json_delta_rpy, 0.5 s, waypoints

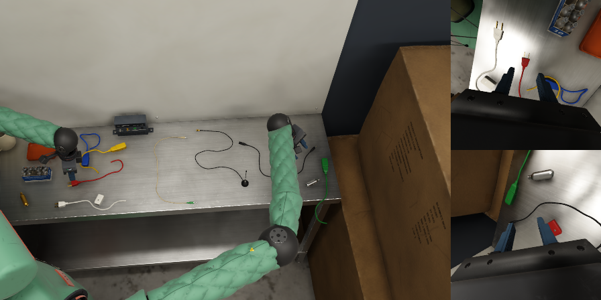R 1048 -373 96, 28 -41 -87, -89 24 -40, 46. L 495 317 93, -11 10 -99, 69 72 0, 46. Camera 71 -615 1624, 46 27 -85, 53 -85 2

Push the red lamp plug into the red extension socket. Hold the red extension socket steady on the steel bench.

{"right": {"position": {"x": -27.0, "y": 55.9, "z": -20.7}, "rotation": {"roll": -23.0, "pitch": 23.3, "yaw": 11.0}}, "left": {"position": {"x": -1.4, "y": -0.2, "z": -25.3}, "rotation": {"roll": 0.0, "pitch": -0.4, "yaw": 0.0}}}
